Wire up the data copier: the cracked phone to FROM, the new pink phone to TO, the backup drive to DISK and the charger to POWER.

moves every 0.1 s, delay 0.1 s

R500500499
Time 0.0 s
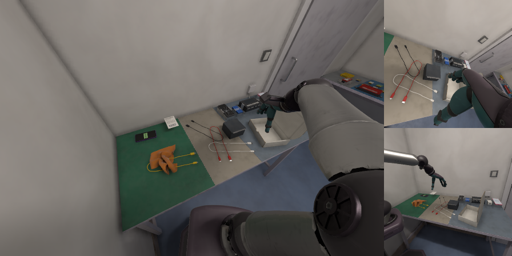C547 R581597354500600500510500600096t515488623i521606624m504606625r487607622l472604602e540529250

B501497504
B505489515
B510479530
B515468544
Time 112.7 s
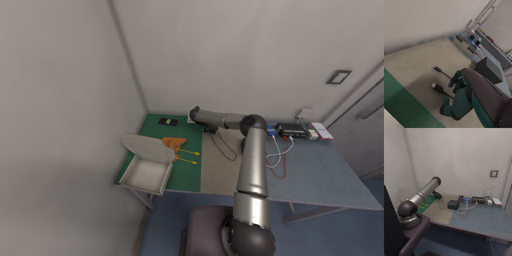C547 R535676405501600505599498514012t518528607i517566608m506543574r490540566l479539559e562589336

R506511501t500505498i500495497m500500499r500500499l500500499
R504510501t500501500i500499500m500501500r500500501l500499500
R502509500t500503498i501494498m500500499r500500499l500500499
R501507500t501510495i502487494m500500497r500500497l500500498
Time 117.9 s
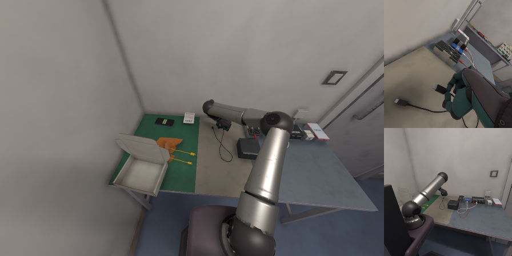C547 R555660400502600505600498501000t518537606i520552608m506544571r490541563l479540557e576578327

B512440500
B512443499
B510449499
B508458499
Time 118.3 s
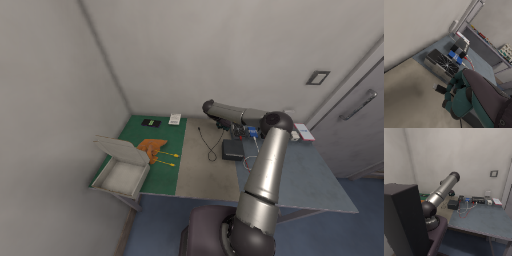C547 R554661400501600505600499501000t518537606i520552608m506544571r490541563l479540557e574579327

B506470500
B503484500
hold
hold
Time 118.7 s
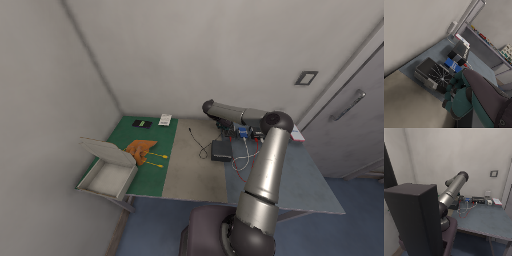C547 R553661399501600505600499501000t518537606i520552608m506544571r490541563l479540557e573578327

hold
hold
hold
hold
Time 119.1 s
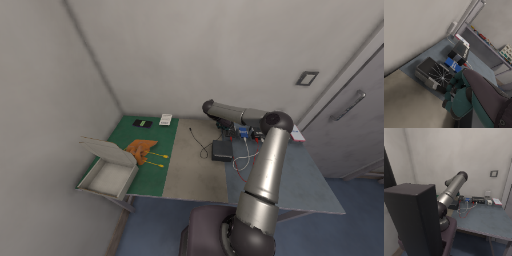C547 R554661400501600505600499501000t518537606i520552608m506544571r490541563l479540557e575578327

hold
hold
R512499496500501500500
R525499493
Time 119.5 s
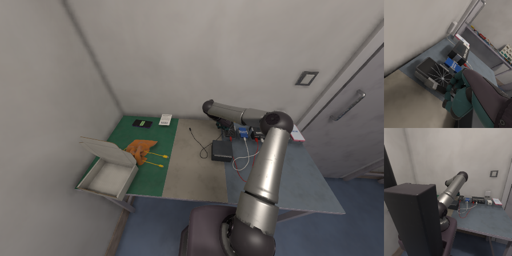C547 R554661400501600505600499501000t518537606i520552608m506544571r490541563l479540557e574578327

R543498488500502500500
R556498484499503500500
R563498478499504500500
R565498471
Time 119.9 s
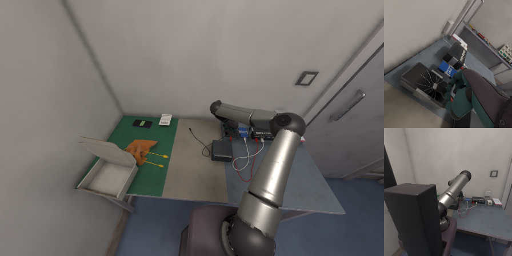C547 R567660396502600504600498498000t518537606i520552608m506544571r490541563l479540557e581576323

R563499463
R560499457e536484458
R556500452500501500500
R553500449
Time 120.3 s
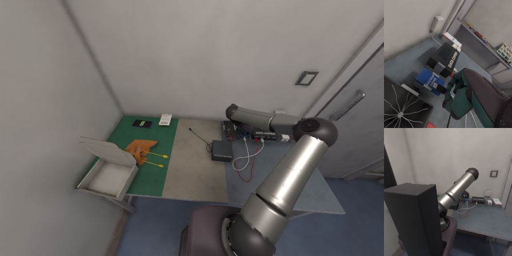C547 R587660385502600504600499496000t518537606i520552608m506544571r490541563l479540557e592571311

R552502447
R551503447499501500500
R551506447499503501500
R551508448499504502500
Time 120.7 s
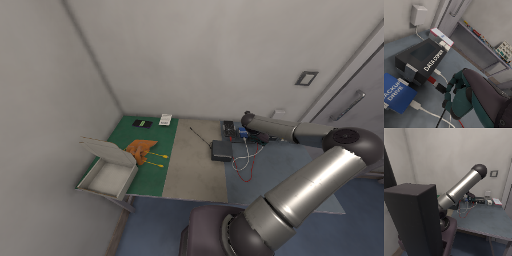C547 R604661369501600504600499495000t518537606i520552608m506544571r490541563l479540557e601565296

R551509449500505502500e517494454
R549510451500505502500e516496456
R541509458t500505497i500495497m500500499r500500499
R532507467500503501500
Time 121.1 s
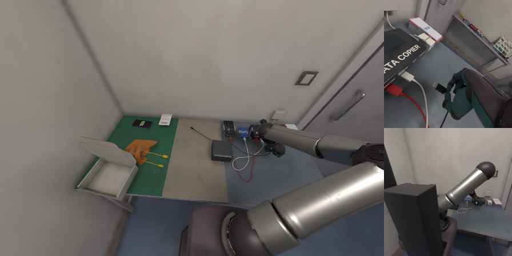C547 R620664353499600503599501490000t517537606i520551608m506544571r490541563l479540557e606562281

R519504479t501507497i501493496m500500499l500500499
hold
R503500495
Rt501509496i502492495m500500499r500500499l500500499
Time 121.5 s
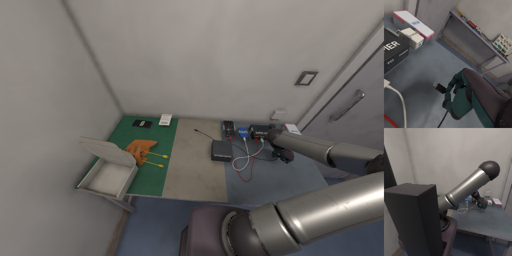C547 R627666346499600503599502488000t517537606i519551608m506544570r490541562l479540556e608562274

hold
Rt501510495i502490494m500500498
Rt501511494r500501499
Rt502511494i503489493
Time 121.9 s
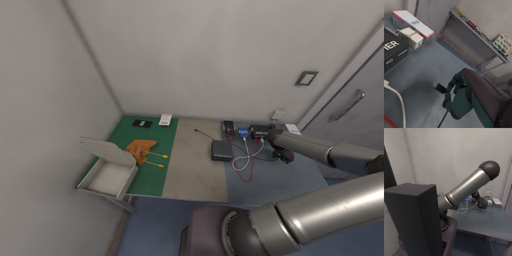C547 R627666346499600503599502488000t517538606i519551608m507544569r490541562l479540555e608562274

R498499500t502512493i503488492l500500499
hold
Rt502514492i503487491m500500499r500500499
hold
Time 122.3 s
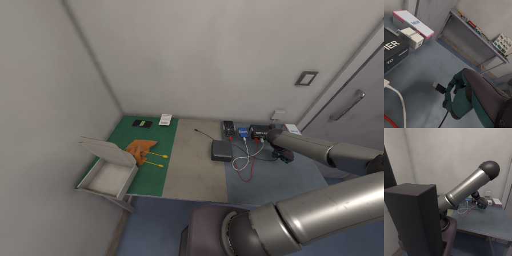C547 R627666346499600503599502488000t517538606i519551608m507544568r490542561l478540555e608562274

Rt502515491i503486490
hold
Rt502516490i503485488r499500499l500501499
R500501503
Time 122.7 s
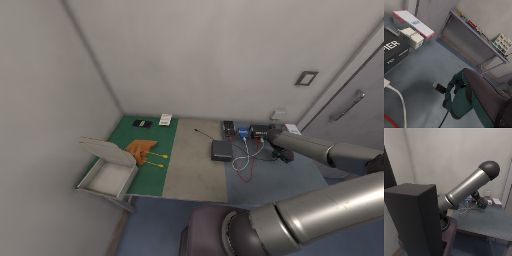C547 R627666346499600503599502488000t517538606i519551609m507544567r490541560l478540554e608562274

R500503511500499500500t503517489i504484487m500501499
R501507523500498500500
R502510534500496500500
R502511540501496500500t503519488i504483486m500500499r500501499l501500499
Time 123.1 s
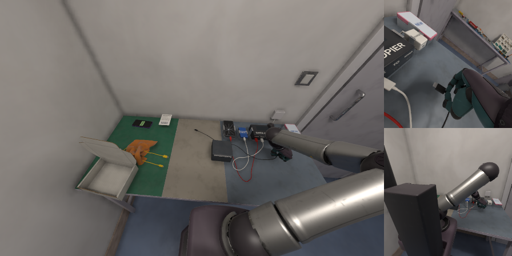C547 R627667351498600503599502489000t517538606i519551609m507544567r490541559l478541554e608563277

R502509541501496500500
R502506538t503520487i504482485m500500499e503521527
R502504532e502519523
R501502524t504520486i505481484m500500499r500500499
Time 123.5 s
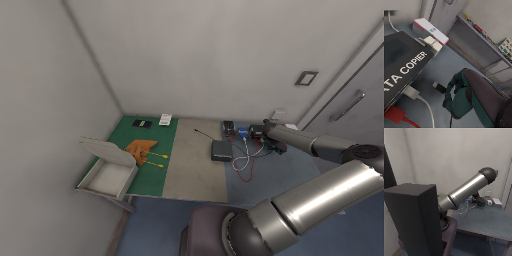C547 R628670364498600503600502493000t517538606i519551609m507544566r490542558l479541553e610570286

hold
Rt504522485i505480483
hold
Rt504522484i505479482m500500499r500501499l500501499
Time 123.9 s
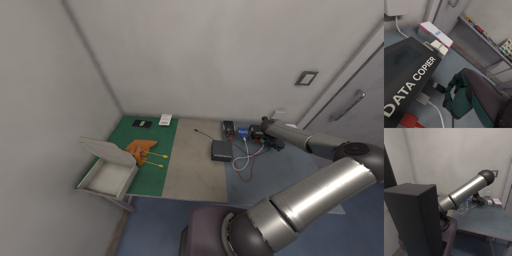C547 R628671369498600504600502493000t517538606i519551609m507544565r490542558l479541553e610573290

hold
R500499500t504524483i506478481
R500498504
R500498509t504525482i506477479m500501499r500500499
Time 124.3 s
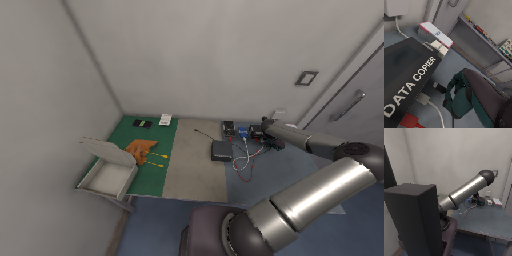C547 R628671369498600504600502494000t517538607i519551609m507544564r490543557l478542552e610573290

R499498511
R500498511t504525481i506476478l500500499
R500499509
R500499507
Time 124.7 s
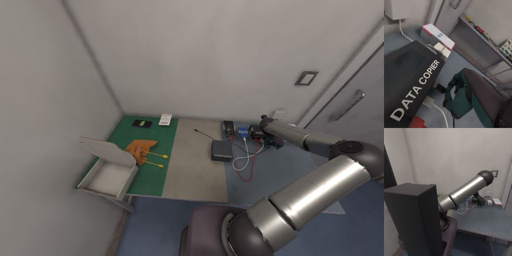C547 R628671372498600504600502493000t517539607i519552609m507545563r490543556l478542551e609574292

R500501504
R501501502
R501501502
R501501502
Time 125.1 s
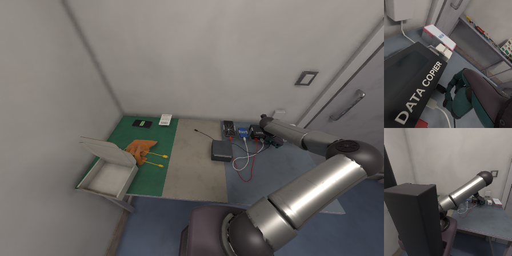C547 R629671374498600504600502493000t517539607i519552609m507545563r490543556l478542551e609575294

R500500503
R499499505
R499499508
R498498510
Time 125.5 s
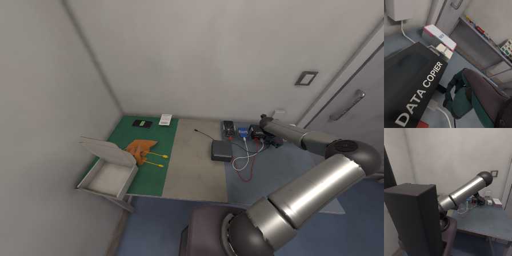C547 R629671374498600503600502493000t517539607i519552609m507545563r490543556l478542551e609576295

R498498512
R498498513
R498499512
hold
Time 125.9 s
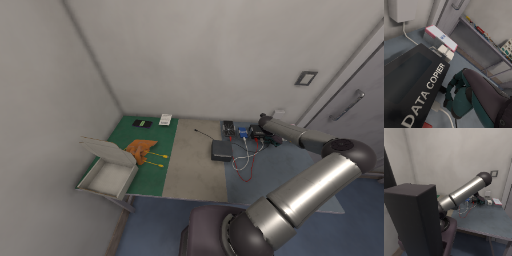C547 R629671377498600503600502493000t516539607i519552609m507545563r490543556l478542551e609577297

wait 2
R499498506i506476478
R499498503t505518487i504483485m500500502r500500502l500499501
R499497500t503503495i501499494m500499504r500497504l501499503
R499495497t502492501i499511498m500499506r500498508l501498507
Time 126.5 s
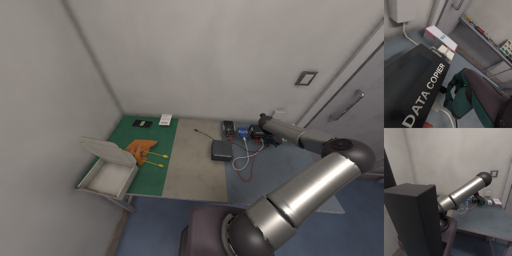C547 R629671377498600504600502493000t515539607i519552609m507545563r490543557l478542551e609577297

R499488495t502490500i498513499m499499508l501499505
R498478492t501493502i499509501r500500505l500499502
R495463491500500498500t500494500i499507500m500499504l500500502
R489453494499499497500i500503500m500500502e490474487
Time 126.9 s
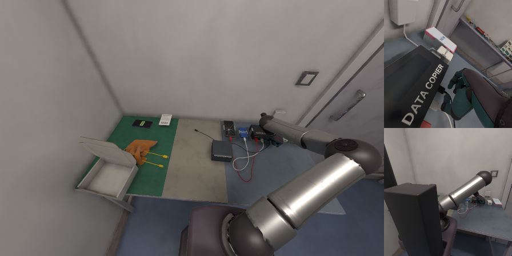C547 R629669375498600504600502494008t518531606i518564608m506544572r490540564l479540557e608574294

R472458502499494497500r500500501
R454472511500489498500m500500501l500500501
R439487518500486499500
R432494522500484499500
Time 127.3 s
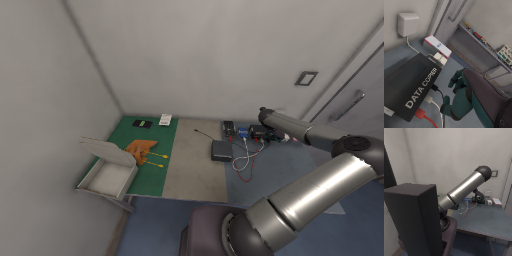C547 R622656375501600504600499499012t518528606i518567607m506544574r490540566l478540559e605567292

R429497523500483500500
R429499522500483500500e484501523
R429499522500483500500e484503524
R429500522500483500500
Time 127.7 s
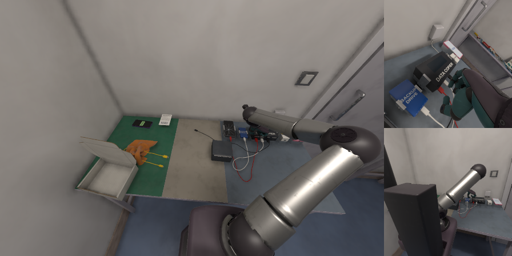C547 R600655382501600504599498517012t518528606i518567607m506543574r490540566l478540559e599565298

R429499522500482500500
R429500522500482500500
R430499522500483500500
R430499522500483501500e476510529
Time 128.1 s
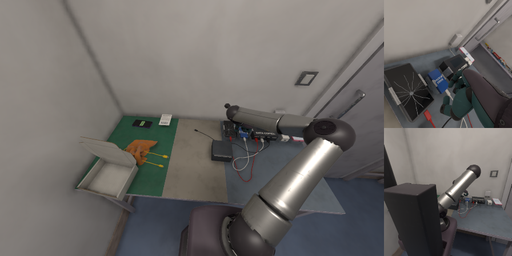C547 R577655390501600503593498535012t518528606i518567607m506543574r490540566l478540559e593566306

R430499522500483501500e475511529
R430499522500483501500e474513529
R429500522501483500500
R430499523501483500500
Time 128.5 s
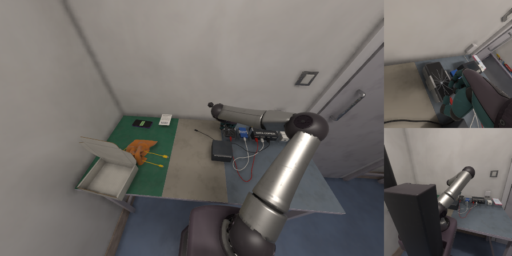C547 R555655397499600503585499552012t518528606i518567607m506543574r490540566l478540559e585569316

R429499523501482500500
R431501522500482500500
R434510521500482500500
R439522519500481501500
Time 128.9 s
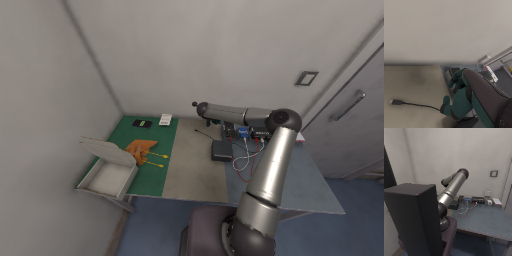C547 R532655405499600503573498568012t518528606i518567607m506543574r490540566l478540559e574573324

R453538514501481501500e480531523
R468550509501482501500e490534519
R483551505501486500500
R492543502501491500500
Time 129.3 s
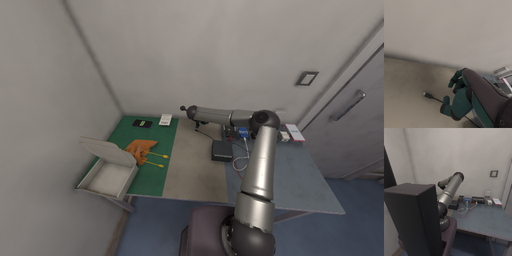C547 R515665410498600503558499582012t518528606i518567607m506543574r490540566l478540559e566581332

R497528500
hold
hold
hold
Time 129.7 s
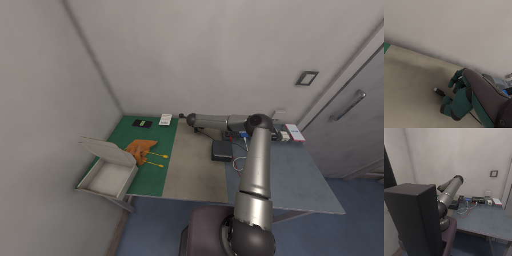C547 R513676411498600503551498586012t518528606i518567607m506543574r490540566l478540559e565587334

hold
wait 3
R502499499
hold
hold
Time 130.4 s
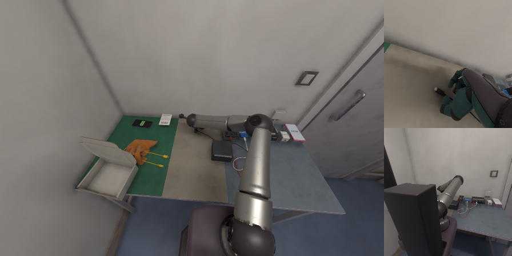C547 R513676411498600503551498586012t518528606i518567607m506543574r490540566l478540559e565587334

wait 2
R503503498t500502499i500498499
R504507498t500510496i501491496m500500498r500500498l501500499
R505510498t500503499i500497499m500500499r500500499l501500500
R503509498t501510496i502491496m500500498r500500498l501500499
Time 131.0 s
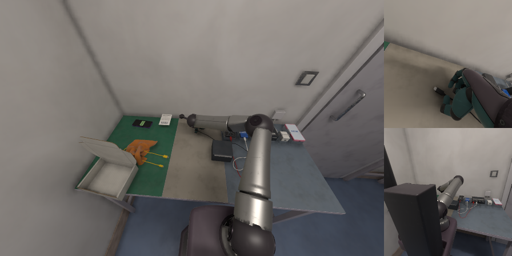C547 R514677411498600503551498586008t517531605i518564606m506543574r490540566l478540559e566588334

R502508498t500499501i500500501m500500501r500500501l500500501
R501507499t501506498i501493498m500500499r500500498l500500499
R501505499t500494504i499505504m500500502r500500501l500500501
Rt500495503r500500501
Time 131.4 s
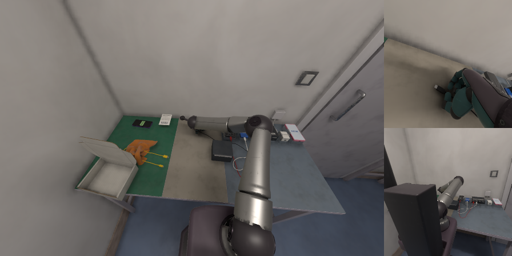C547 R514680411498600503551498586000t518536604i519558605m506543573r490540565l479540559e566589335

Rt499494503i499506503
Rt499503501i500496501
Ri500495500
Ri500495500
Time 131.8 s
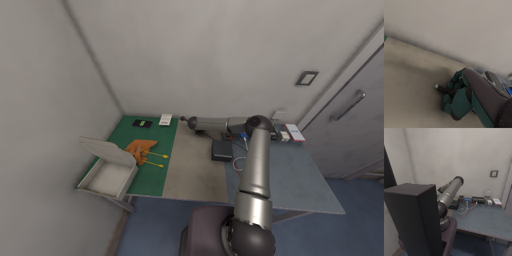C547 R514681411498600503551498586005t517532607i518562608m506543574r490540566l479540559e566590335

Rt501503500i501495500
Ri501495500
Ri500495500
Rt500502497i500495497
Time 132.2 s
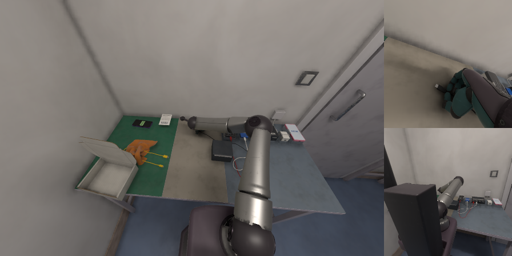C547 R514681411498600503551498586000t518537607i519555608m506543574r490540566l479540559e566590335

Rt500503497i501495497m500500498r500500499l500500499
Rt500503498r500500498
Rm500500498l500500498
hold
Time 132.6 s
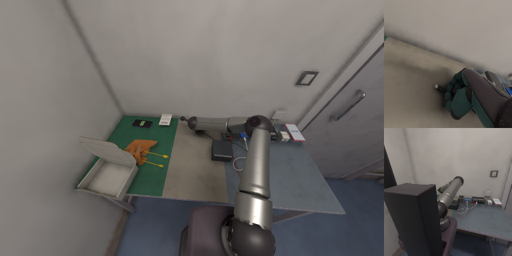C547 R514681411498600503551498586000t518537606i519552607m506543573r490540565l479540558e566590335

Rm500500499r500500499
hold
hold
R502492498
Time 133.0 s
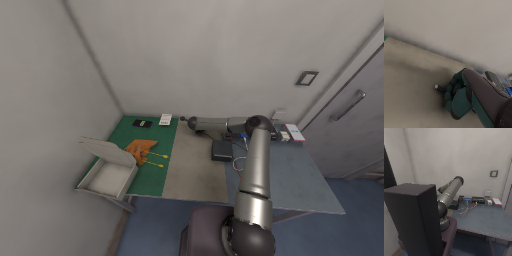C547 R514681411498600503551498586000t518537606i519552607m506543572r490540564l479540557e566590335

R505484497500501500500
R510473494500503500500
R515464492500506500500
R522453488500509501500e515473484
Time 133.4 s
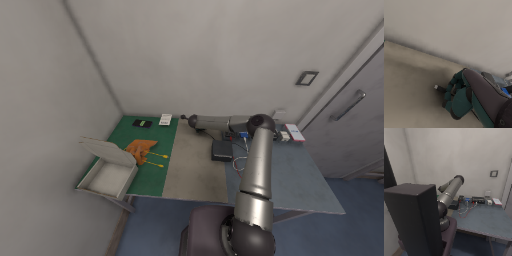C547 R516676410498600503553498585000t518537606i519552607m506543572r490540563l479540557e567587334

R528445486500512501500e518469479
R537445482500514500500t501505498i501495498m500500499r500501499
R545451480499516500500l500500499
R554463477499517500500t501506497i501494497m500500499
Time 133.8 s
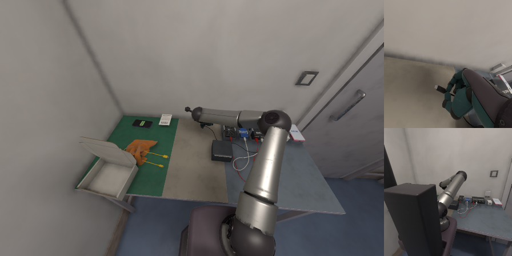C547 R525660406498600504563498577000t518537606i520552608m506543571r490541563l479540557e572577327

R561475475499519500500t501507496i501493496m500500499r500500499
R566485473500519500500t501508496
R568491472500520500500i500492495m500500499e529484470
R568493470500519500500t500509495m500500498r500500499l501500499e528486469
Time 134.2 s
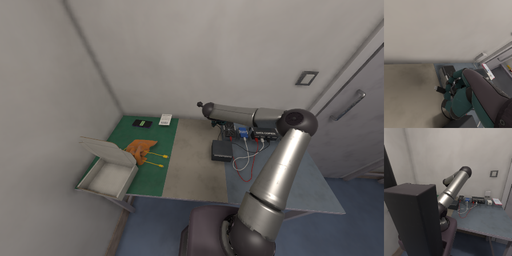C547 R544652398499600504578499563000t518537606i522551608m507543570r490541562l478540556e580568318

R566495468500519500500t500510495i499491495r500501498l501501498e526487468
R565496465500519499500i500491494m500500497r500500497e523486466
R563497462499518499500t501511494i501490493m500500497r500500497l500501498e522486464
R560498458499516500500t502512493i503489492m500500497r499500497l500500498e521485461
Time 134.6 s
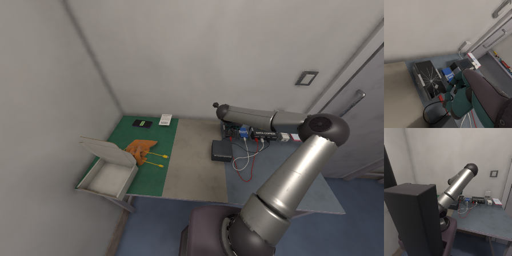C547 R566650388500600504589498545000t517538606i519551608m507543567r490541560l479540554e589563307

R558499454499514500500e519484458
R555500451500512500500t502513493m500501498r500501498l500501498e517484456
R553501449500512500500e514484454
R551501447500512500500e511485454
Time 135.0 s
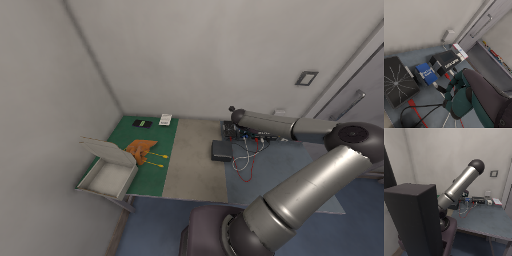C547 R584650374500600504595499530000t517538606i519551608m507544564r490542557l478541552e596558294

R550502446500512500500m500501499r499501499e508486453
R550502446500512499500e505487454
R551503447499512500500
R554503451499512500500
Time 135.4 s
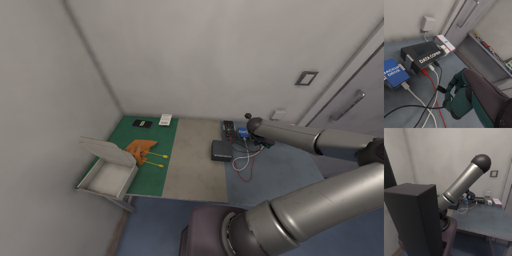C547 R601651357501600504598499517000t517538606i519551608m507545563r490542556l478542551e599553279

R557505455500512500500
R561507462500511499500
R564509470500509499500e513508476
R568511480500508499500e519515483
